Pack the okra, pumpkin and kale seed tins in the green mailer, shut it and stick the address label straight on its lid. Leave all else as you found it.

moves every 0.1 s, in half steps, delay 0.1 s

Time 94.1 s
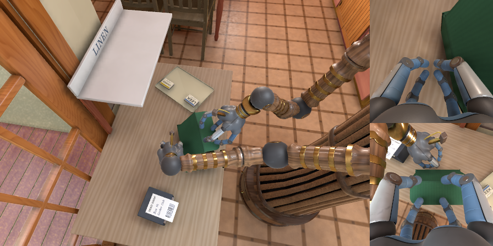C561 R523708349439579489542544579074t500453679i547500679m500547679r453500679e639720387 L475753347491584554575470559024t500522679i521500678m500478678r478500679e586693317

hold
hold
R500508500 L506498500
R502518501500502500500 L512498502
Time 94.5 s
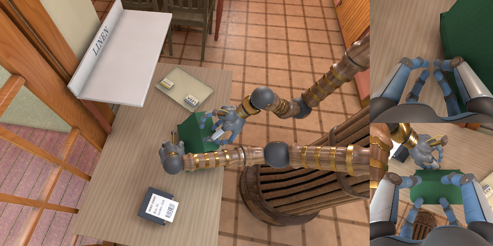C561 R523708349439579489542544580074t500453679i547500679m500547679r453500679e639720387 L476753348491584554575470559024t500522679i521500678m500478678r478500679e588694318

R504524501
R506526502
R506530502
R504532501
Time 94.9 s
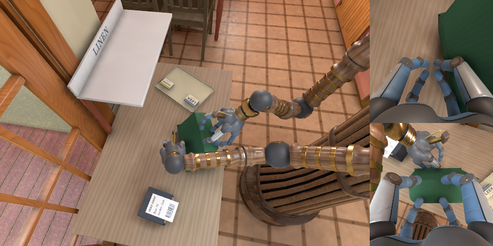C561 R524712349439579489543544579074t500453679i547500679m500547679r453500679e642721388 L478753348491584554575470559024t500522679i521500678m500478678r478500679e589695318

R500530500
R498528499
R494528500500500500500
R490534498501500496500r499501500
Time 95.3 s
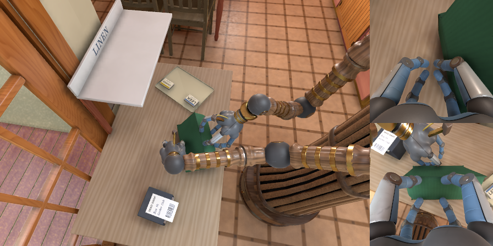C561 R523718349439579489543544579074t500453678i547500678m500547679r453500679e646722389 L478753348491584554575470559024t500522679i521500678m500478678r478499679e589695318

R486540497t500500501
R482548498502500490500
R481554500503500486500 Lr496506502
R481560500504502482500t500498503i500497503 Lt500504501r494509502
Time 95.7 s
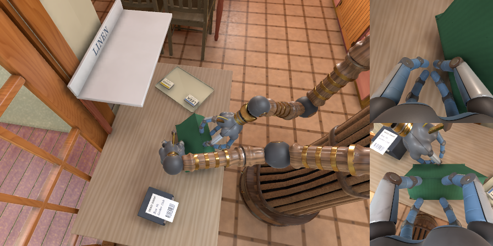C561 R523721349438578488542545579072t500455677i547502677m500547679r453500679e648722390 L476753348491583555576471557021t500519678i521500678m500478678r482490677e587693317

R483566500505502481500t500497503 Lt500506502r492513503
R484564503504502482500t500493504i503494505 Lt500508503r490516504
R494538498t500498500i504497502r501499500 Lt500505502r494510502
R511522500t500500499 Lr496508501
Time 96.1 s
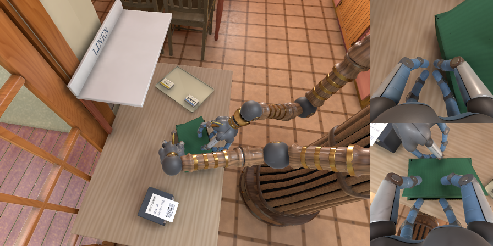C561 R521732349445583490545540580075t500453680i546500680m499547679r452501679e647722389 L477753348492583555576469557025t500522679i521500678m500478679r478498679e587694317

R515518501501500498500i500501499r502498500 Lt500501501r497507501
R514516503r502497500 Lt500498500
Lr500503500
Lt500498499r501501500
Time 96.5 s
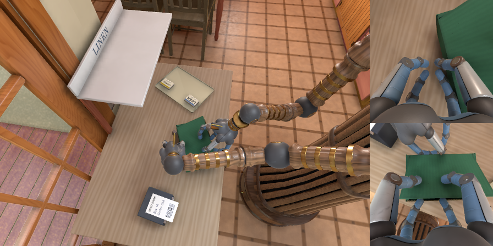C561 R523737349446584490546539580075t500453679i548498679m500547679r452502679e649723390 L477753348491584554575470558027t500524680i521500678m500478679r475504680e588695318

R500502500i498503499
Rr503496500 Lr502499499
R502500501499502497500t500501500i498504499 Lt500502500i503500500m500498500r500499499
R502500501500502494500i497504499 Lr499498499
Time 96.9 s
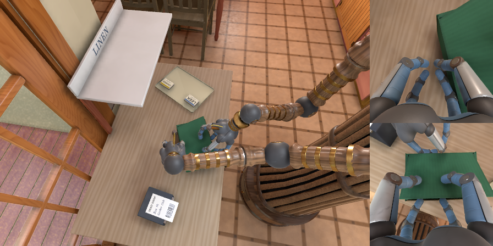C561 R524737349446584491546538580075t500452679i548498679m500547679r452502679e650723390 L478753348491584554575470559025t500522679i521500678m500478679r476504680e588695318

R502502501503500486500r503496499 Lr498498500
R506506502504498476500i496505499r503496499 Lr498498500
R507506505505498470500
R507510505506498466500i496505500r504497499 Lr499499500
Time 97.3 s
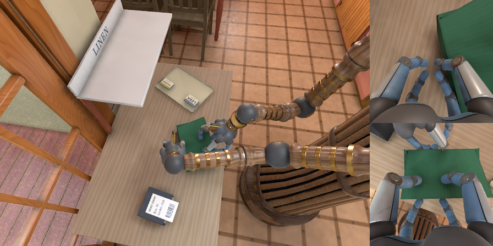C561 R524738349455589492548532581074t500453679i549498679m500547679r452500679e644721389 L478753348491584554575470559028t500524679i524500678m500476679r476501679e589695318

R509514505506498466500i496505500r502499499 L503496499r500499500
R507520505506500472500r499502500 L503492491r501499500
R506524502503500480500r498503500 L501486479r501500500
R506522500502500488500 L499476457
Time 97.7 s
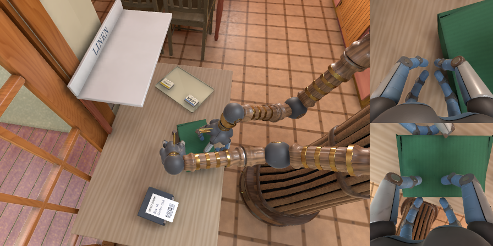C561 R526742350477597496553516583074t500453679i546501679m500547679r455497678e632717386 L478753347491584554575470559028t500524679i524500678m500476679r475500679e589695318

R504520499500500494500 L498468440
R503516499i499502500 L500464430
R500514500i499501500 L503460422501498503500e489498483
R502512501 L517462419505494510500e514518484
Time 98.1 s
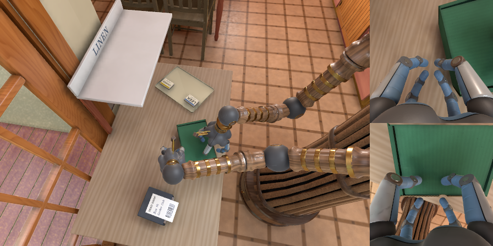C561 R527746350482598497554513584074t500453679i545502678m500547679r453500679e630717385 L477747335490584554575471559029t500524679i524500678m500476679r476500679e587695314

R504510501t500499500i501499501 L534468417508490518500e543540481
R504502501 L547476421511488523500
R504488501i501498501 L556480429513486528500
R501464503499498497500i501499501 L556486429514486531500
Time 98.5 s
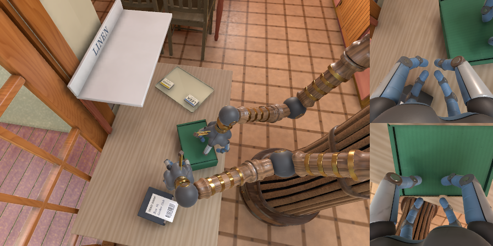C561 R527746351482598497554513584074t500453679i545502678m500547679r453500679e630717385 L483739317476579557574477563029t500524679i524500678m500476679r476500679e597704310

R495442507497494501500i501499500 L552490427514486531500
R483446517494484504500i501499500 L544496426514486531500
R473462527493474508500 L535502426514486531500
R465478532490470511500 L523512423514484531500
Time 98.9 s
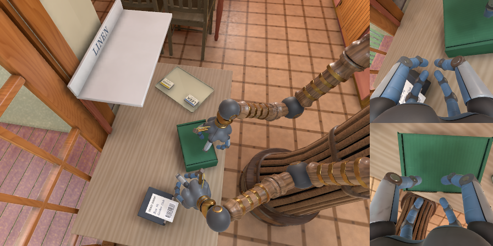C561 R525737352481598493548515586074t500453679i547501679m500547679r453500679e627715386 L492737301453565560571487569029t500524679i524500678m500476679r476500679e618716301

R463488531490468511500 L514520420514484531500e572528443
R465494532490468511500 L506526417516484531500e558520446
R465494532490470511500 L499532419516486531500
R465494532490470511500 L496532422513486530500
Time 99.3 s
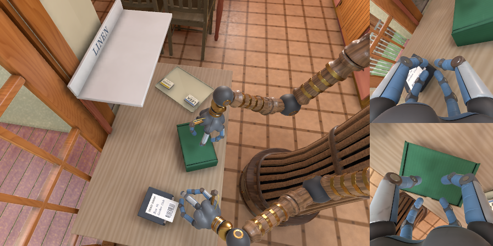C561 R517733358477595481524524594074t500453679i547500679m500547679r453500679e624715390 L495740283434545559564494576029t500524679i524500678m500476679r476500679e634723288

R465494532490470511500 L496528428511486527500
R463492531490470511500 L499522449508488518500
R466494530490470511500 L500512470505492510500
R466494530489470513500 L502504490
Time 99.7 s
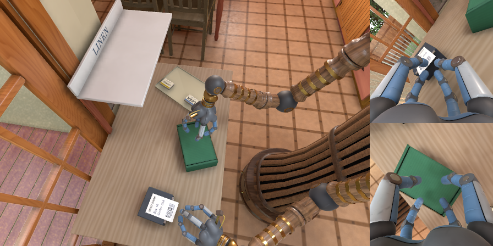C561 R508732364475592468500532595074t500453679i547500679m500547679r453500679e620713394 L493745268421526556558499582029t500524679i524500678m500476679r476500679e638724282

R465492532489470513500 L503500499499498502500
R465492532490468511500
R463492531491470512500
R463494531491470512500
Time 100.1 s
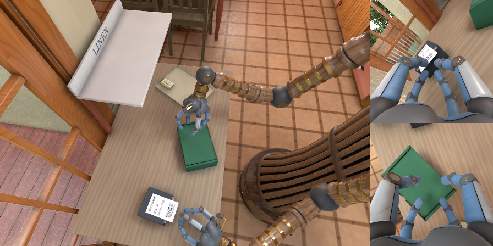C561 R500731370477586455474539588074t500453679i547500679m500547679r453500679e613709398 L493746266420524555556500583029t500524679i524500678m500476679r476500679e638724282

R466494528490472509500
R475494523493478508500
R486496516495486507500
R495496509
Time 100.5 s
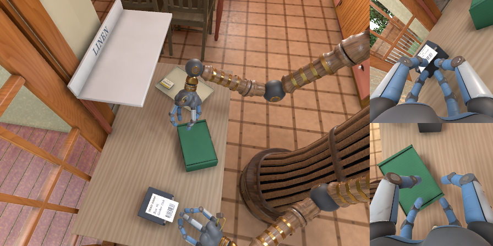C561 R493730376481582446454541578074t500453679i547500679m500547679r453500679e605704403 L492746266420524554556500583029t500524679i524500678m500476679r476500679e639724281

hold
R503498499500500500500
hold
hold
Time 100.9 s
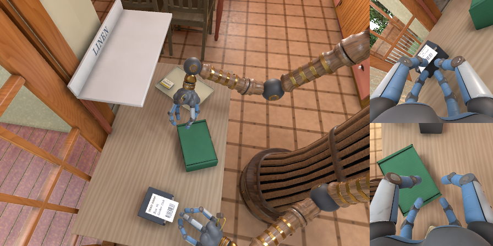C561 R492729377482581444451541577074t500453679i547500679m500547679r453500679e604703404 L493746266420524555556500583029t500524679i524500678m500476679r476500679e639724281

hold
L505498504
L504498506
L505498504
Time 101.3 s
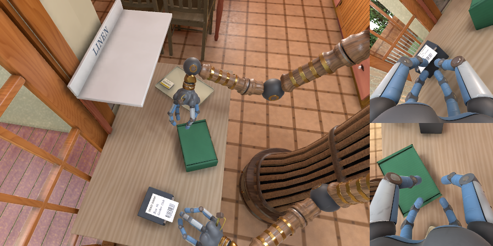C561 R492729377482581444451542577074t500453679i547500679m500547679r453500679e604703404 L493746266420525555556500583029t500524679i524500678m500476679r476500679e639724281

hold
hold
hold
Lt500508498m500507499r499500500
Lt500509499m500512493
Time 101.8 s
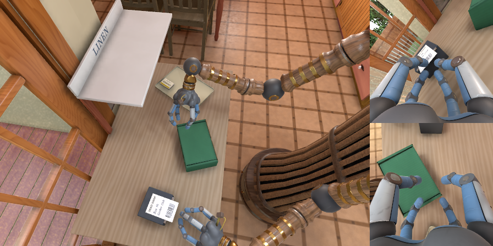C561 R492729377482581444451542577074t500453679i547500679m500547679r453500679e604703404 L493746266420524555556500583029t500524679i524500678m500476679r476500679e640724280

Lt500511500m500512493
Lt500515502m500512493
Lt500516502m500512492
Lt500516502m500511492
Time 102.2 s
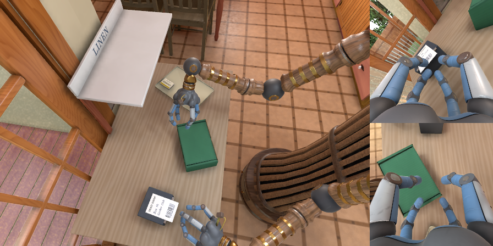C561 R492729377482581444451541577074t500453679i547500679m500547679r453500679e604703404 L493746266420524555556500583031t500541679i524500678m500490671r475500679e640724280

Lt500516501m500511492
Lt500516500m500510491
Lt500516499m500510491
Lt500516499m500510491
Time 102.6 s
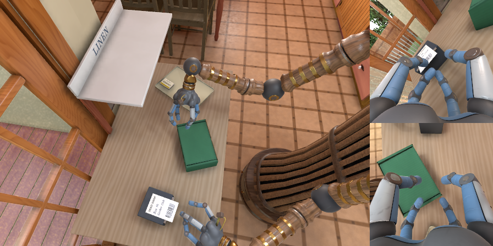C561 R492729377482581444451542577074t500453679i547500679m500547679r453500679e604703404 L493746266420524555556500583038t500562680i524500678m500504660r475500679e640724280

Lt500513498m500509490
Lt500508499m500509490
L501498503
L496500505m500505493
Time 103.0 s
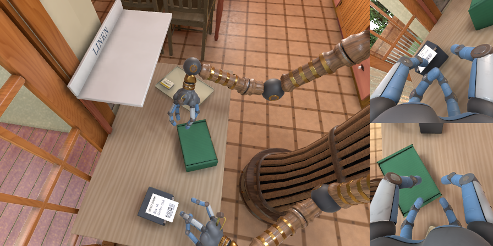C561 R492729377482581444451541577074t500453679i547500679m500547679r453500679e604703404 L493746266420524555556500583042t500576679i524500678m500515649r475500679e640724280

L488504509m500505493
L477506511m500505493
L467506514m500505493
L467502514500500500500m500505493
